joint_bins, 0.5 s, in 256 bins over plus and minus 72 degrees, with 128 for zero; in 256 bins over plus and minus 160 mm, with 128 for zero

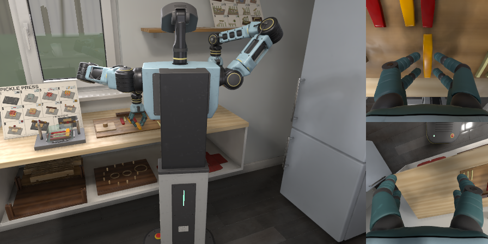R joints -6 136 28 126 -43 76 134, 348 -219 317, 0 0 -100, 0 100 0, 112, tips 19 -66 131, 19 66 131, -19 66 131, -19 -66 131. L joints 93 55 -118 112 -98 66 -16, 419 228 34, 0 0 -100, 28 -96 0, 25, tips 19 21 131, 19 -20 131, -19 -21 131, -19 21 131. Torso joints 750. Base. Camera -1078 95 656, 92 -9 -38, -9 -100 1

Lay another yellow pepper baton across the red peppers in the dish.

128 128 128 128 128 128 128 255 128 128 128 128 128 128 128 128 128 128 128 128 127 128 128 128 127 127 128 37 128 124 128 128 132 128 128 132 128 128 124 128 128 128 128 128
